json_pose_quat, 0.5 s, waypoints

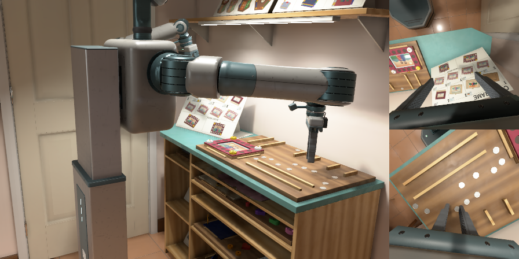R 618 -264 77, -1 0 -100, 66 75 0, 30. L 525 465 313, 30 0 -95, 1 100 0, 128. Base. Camera -429 -1198 524, 48 84 -25, 87 -50 2
{"right": {"position": [0.618, -0.264, 0.077], "rotation": [0.003, -0.351, -0.936, 0.000], "gripper": 0.030}, "left": {"position": [0.525, 0.465, 0.313], "rotation": [0.150, 0.003, 0.989, -0.002], "gripper": 0.128}, "base": [0.000, 0.000, 0.000]}

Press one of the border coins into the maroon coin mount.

{"right": {"position": [0.662, -0.343, 0.051], "rotation": [0.001, -0.463, -0.887, 0.001]}, "left": {"position": [0.525, 0.465, 0.314]}}
